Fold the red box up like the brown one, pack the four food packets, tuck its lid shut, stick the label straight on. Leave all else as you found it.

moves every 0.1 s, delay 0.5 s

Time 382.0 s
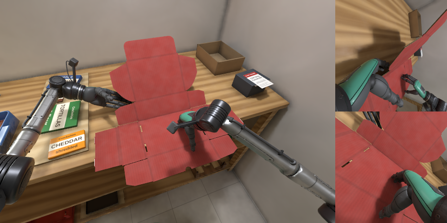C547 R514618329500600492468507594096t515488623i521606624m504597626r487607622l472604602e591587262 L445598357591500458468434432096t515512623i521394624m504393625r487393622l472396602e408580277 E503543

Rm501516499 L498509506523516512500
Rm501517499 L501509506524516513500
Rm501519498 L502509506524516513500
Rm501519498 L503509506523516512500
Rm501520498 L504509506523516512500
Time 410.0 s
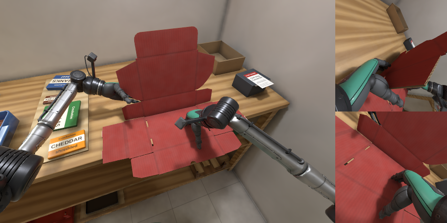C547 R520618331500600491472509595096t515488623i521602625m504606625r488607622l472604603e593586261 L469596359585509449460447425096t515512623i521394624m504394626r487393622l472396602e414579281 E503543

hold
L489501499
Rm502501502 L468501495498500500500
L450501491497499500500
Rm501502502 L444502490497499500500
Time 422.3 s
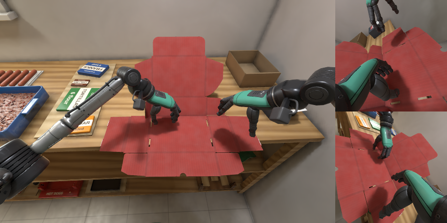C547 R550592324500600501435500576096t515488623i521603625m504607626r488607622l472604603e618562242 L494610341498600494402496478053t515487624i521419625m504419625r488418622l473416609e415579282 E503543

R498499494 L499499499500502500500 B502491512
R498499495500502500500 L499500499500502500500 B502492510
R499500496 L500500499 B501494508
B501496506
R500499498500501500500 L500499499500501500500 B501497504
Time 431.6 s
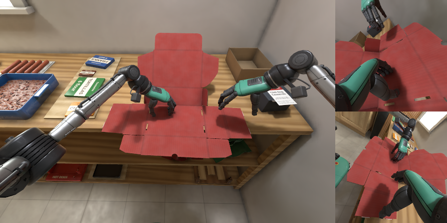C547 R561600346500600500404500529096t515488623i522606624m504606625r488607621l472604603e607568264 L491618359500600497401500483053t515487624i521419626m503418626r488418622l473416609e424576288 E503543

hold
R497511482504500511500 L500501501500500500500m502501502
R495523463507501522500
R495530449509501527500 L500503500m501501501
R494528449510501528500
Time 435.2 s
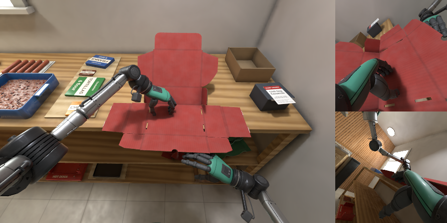C547 R519633306420554527451416523096t515488623i522606624m504606625r488605622l472604603e583599214 L491619360501600498401500483053t514488625i521419625m504420625r488418622l473416609e425576289 E503543

R504487528492502481500r500499500l496504498
R506490529493502481500
R509491531494503481500l494506497
R510493532494505481500l494506497
R508497522l493506497
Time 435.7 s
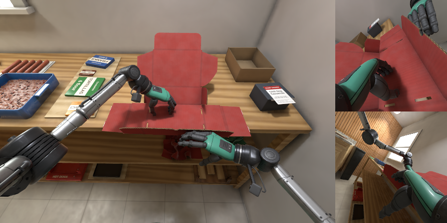C547 R519619315437576515432437537096t515488623i522606624m504606625r487608621l475600605e600590228 L491619360501600498401501483053t515487624i521419625m504419625r488418622l473416609e425576289 E503543

R502502502499501501500l495507496
R496507485502498511500l500502499
R494510478504497515500r498500501l502498501 Lt501501500m500497501
R494511477505497516500l503497502
R494514477504497516500l504496502
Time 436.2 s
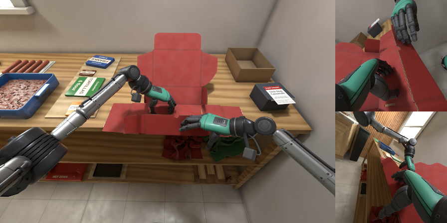C547 R523614328465593509418465546096t515488623i522606624m504606625r490606621l471603603e605583245 L491619361501600499401501483053t515487624i521419625m504419625r488418622l473416609e425576289 E503543

R495517478504497515500l504494504
R496520478505498514500l503492506 Li500501500
R497525478505498513500r501500500l500491507
R499529480506498513500l500488508 Lt501501501
R508524480504497508500l499485510
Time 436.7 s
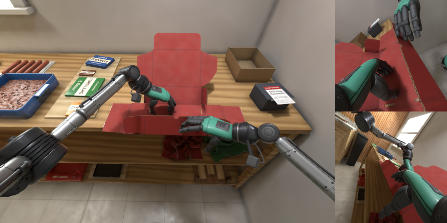C547 R521615321449585514425448541096t515488623i522606624m504606625r487607622l469612597e604586235 L491619361501600498401501483053t515487624i521419625m504419625r488418622l473416609e425576289 E503543

R522512479501497500500 Lm501498502
R530500482497495492500l497484510e528479489 Lt502503501
R527491488497493487500l497497502e535473502 Lt502504501
R522489494497491484500l498505498 Lt501503500m501498501
R519489498498491483500l499507497
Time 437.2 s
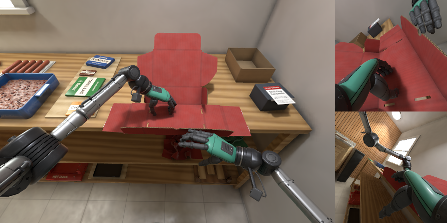C547 R518621310427564523441424527096t515488623i522606624m504606625r488607622l475613595e593595217 L491619361501600499401501483052t515485624i521419625m503418625r488418622l473416609e425576289 E503543

R517490499498491483500l499506497
R517490500498491483500 Lm500497502
R517490500499490483500
R517490499499490483500
R516490499499491483500 Lt500502500
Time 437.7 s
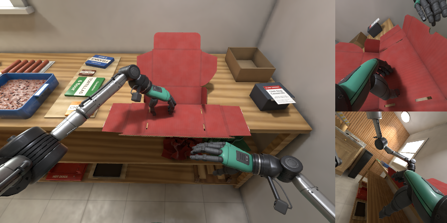C547 R530620302436575517428434521096t515488623i522606624m504606625r488607622l473598605e604586215 L491618360501600498401501483053t516487625i521420625m504420625r488418622l473416609e425576289 E503543

R516490499499491482500
R516490499499491482500 Lm500496501
R517490499498491483500
R517490499498491483500
R516491499499491483500 Lm500496502
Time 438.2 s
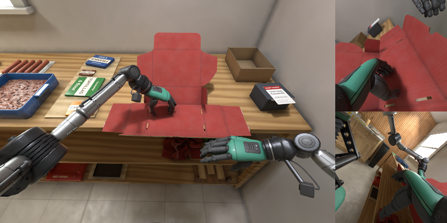C547 R540616300462592506408461507096t515488623i522606624m504606625r488607622l472604602e616571226 L491619360501600498401501483053t516487624i521420625m504420625r488418622l473416609e425576289 E503543

R513493500499493486500
hold
hold
hold
R500500501 Lt499502501
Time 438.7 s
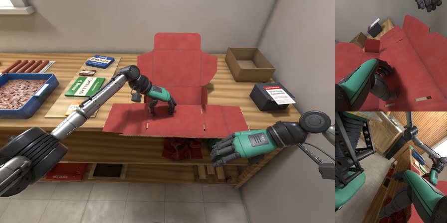C547 R550611299491600501401491492096t515488623i522606624m504606625r488607622l472604602e620564234 L491619360501600498401501483053t515487624i521420625m504419625r488418622l473416609e425576289 E503543

R501500501t500502501i499492502m500497500r499497499l500498501
R507500504500499500500t500508501i499486502m500491500r499492499l500494503 Lm500495502
R514501506500498500500t500511501i500484501m500488500r500489500l500492504
R512506509t500513501i500488500m500488500r500488500
R505511509i500489499m500488500r500487500l500495502
R497515510t500505499i500495500m500488500r500488500l500493503
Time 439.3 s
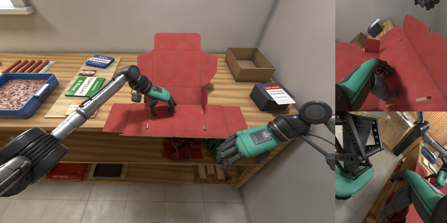C547 R553609299500600500401500488096t515488623i522606624m504606625r488607622l472604602e620563235 L491619360501600498401501483053t515487624i521420625m504419625r488418622l473416609e425576289 E503543

R496516512t500503498i500494500m500490500r500494500l500488503
R504511521t500508499m500495500r500495500
R514505531t500502500m500499500r500496500 Lt499503500m500495501
R512501539500501500500t500513500i500492500m500496500
R503500542500502500500t500503500i500499500m500499500
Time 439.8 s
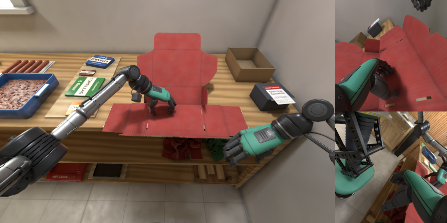C547 R556612302500600500401500486069t515503626i521585625m504589625r487589621l472595607e619565237 L491619360501600498401501483052t515487625i521420625m504419625r488418622l473416609e425576289 E503543

R493500542t500507500i500497500m500498500
R487500541499502499500t500499500i500504500m500501500 Lt499503500
R482501541497500499500
R479500539495497499500
R472499533493495499500i500501500l500500499
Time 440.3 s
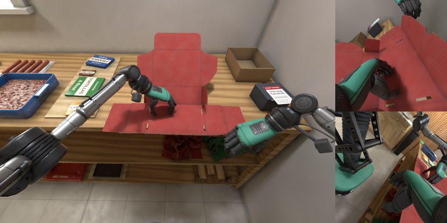C547 R559616315499600500401499486052t515512625i521578625m504581625r488581622l473584610e612573247 L491619360501600498402500483053t515487625i521420625m504419625r488418622l473416609e425576289 E503543

R466499526492495498500 Lt499503500
R460500519494498498500 Li500499500m501495502
R459500512495503499500
R461501500498510500500l500500501
R468501491499513500500 Lm500495502
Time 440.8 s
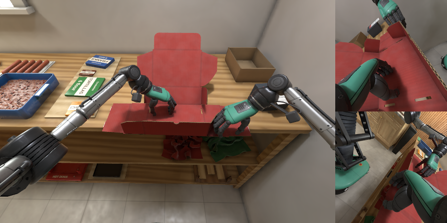C547 R553616332500600496401500486053t515513625i521581625m504581625r488581622l472584610e601576263 L491619360501600498402500483053t515487624i521420625m504419625r488418622l473416609e425576289 E503543

R492501493500504500500
R519500501500492500500i500502500
R537500504502489500500
R543500500504493501500
R544493494506499501500 Lm500494502
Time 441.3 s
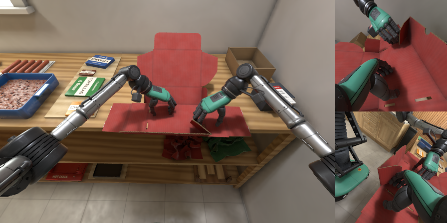C547 R533615338501599486401500490052t515513625i521579625m504581625r488581622l473584609e588578275 L491619360501600498402501483053t515487624i521419625m504419625r488418622l473416609e425576289 E503543

R542483491506502501500e533491477
R534470493505503500500
R524461498503503500500
R513454502
R507455504
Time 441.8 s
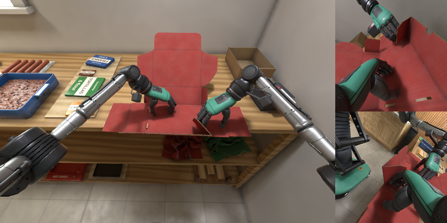C547 R545615337501600490402500483053t515513625i521581625m504581625r488581622l473584610e595576271 L491619360501600498401501483053t515488624i521419625m504419625r488418622l473416609e425576288 E503543

R503469504 Lt500502500
hold
hold
hold
hold
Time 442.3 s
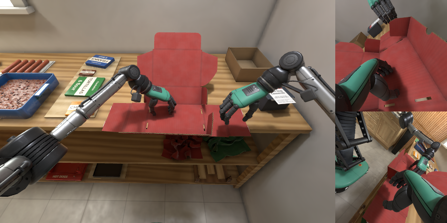C547 R558600335501600497401500487053t515513625i521581625m504581625r488581622l473584610e604570267 L491618360501600498402501483053t515488624i521419625m504419625r488418622l473416609e425576289 E503543

hold
R499501502
Lt500502501
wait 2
R507503499501509508500 Lm500494502
R513506496503518515500
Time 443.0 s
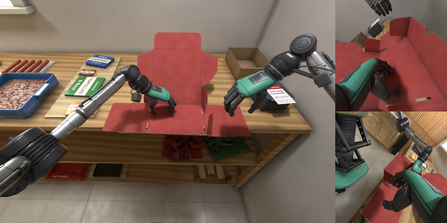C547 R559592336501600497401500487053t515513625i521581625m504581625r488581622l473584610e604568269 L491618360501600498401501483053t515487624i521419625m504419625r488418622l473416609e425576289 E503543

R518510491504523519500
R517513488504522520500
R513520483503518520500
R509528477503513520500 Lt500502500
R504536470503506518500
